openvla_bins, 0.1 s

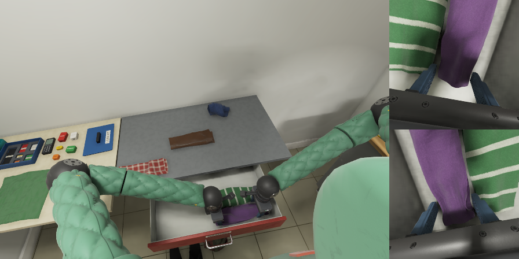R 294 374 950, 0 69 72, -17 -71 68, 66. L 111 405 940, 21 65 73, 16 71 -68, 66. Base. Camera 1645, -7 -65 -75

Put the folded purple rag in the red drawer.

127 125 124 128 128 128 152 128 125 125 128 128 128 154 128 128 128
